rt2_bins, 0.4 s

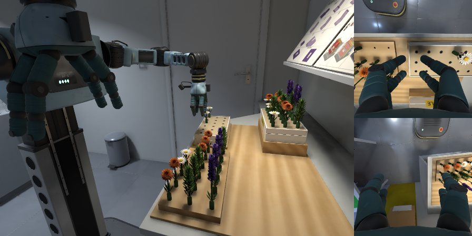R 438 -251 346, 0 0 -100, 0 100 0, 112, tips 19 -66 131, 19 66 131, -19 66 131, -19 -66 131. L 434 333 174, 0 1 -100, -9 100 1, 28, tips 19 22 131, 19 -22 131, -19 -22 131, -19 22 131. Base. Camera 685 -422 413, -41 85 -32, 91 42 -6

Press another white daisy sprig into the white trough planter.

0 128 128 128 128 128 128 0 128 128 128 128 128 128 128 128 128 128 128 128 134 51 110 128 128 128 192 128 128 128 128 128 128 128 128 128 128 128 128 128 128 128
